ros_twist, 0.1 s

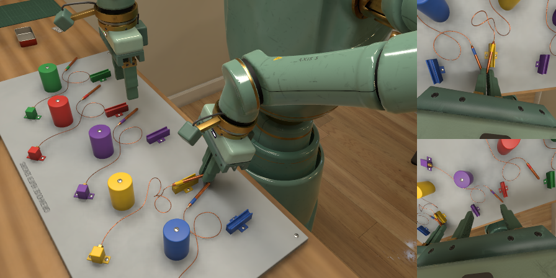R 466 -41 117, -1 0 -100, -17 -99 0, 60. L 424 169 28, 18 -16 -97, -24 -96 12, 5. Camera 707 499 521, -47 -55 -69, -79 60 6

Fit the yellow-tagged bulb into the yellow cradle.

right_twist: {linear: {x: 0.000, y: 0.000, z: 0.000}, angular: {x: 0.00, y: 0.00, z: 0.00}}
right_gripper: {position: 0.060}
left_twist: {linear: {x: -0.002, y: -0.042, z: -0.006}, angular: {x: -0.06, y: -0.04, z: 0.64}}
left_gripper: {position: 0.000}
